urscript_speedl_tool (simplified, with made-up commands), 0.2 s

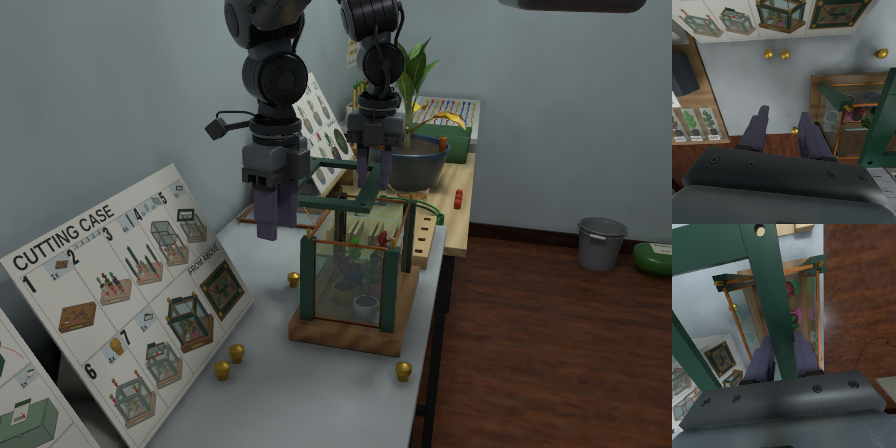R 76 330 1013, 0 100 0, 98 0 -22, 29. L -76 324 783, 0 100 0, 46 0 89, 42. Base. Camera 571, 1 38 93, 100 -3 0

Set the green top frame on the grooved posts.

right: speedl(in_tool([-0.104, 0.198, 0.006, 0.00, 0.00, 0.10]), a=5)
right: rq_move(255)
left: speedl(in_tool([0.000, 0.000, 0.000, 0.00, 0.00, 0.00]), a=5)
left: rq_move(140)
set_base([0.000, 0.000, 0.00])
